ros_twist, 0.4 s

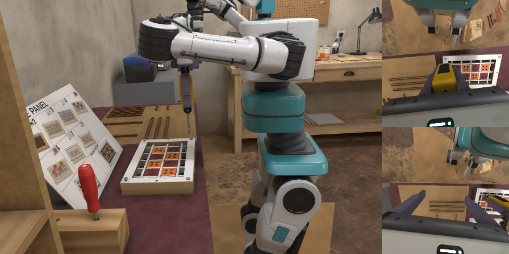R 310 -208 282, 0 0 -100, 0 100 0, 128. L 328 29 182, -1 0 -100, -19 98 0, 42. Base. Camera 189 989 450, 13 -93 -35, -99 -12 -5

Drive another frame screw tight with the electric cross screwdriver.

right_twist: {linear: {x: 0.000, y: 0.000, z: 0.000}, angular: {x: 0.00, y: 0.00, z: 0.00}}
right_gripper: {position: 0.128}
left_twist: {linear: {x: 0.043, y: 0.003, z: 0.051}, angular: {x: 0.00, y: 0.00, z: -0.01}}
left_gripper: {position: 0.032}
cmd_vel: {linear: {x: 0.000, y: 0.000}, angular: {z: 0.000}}
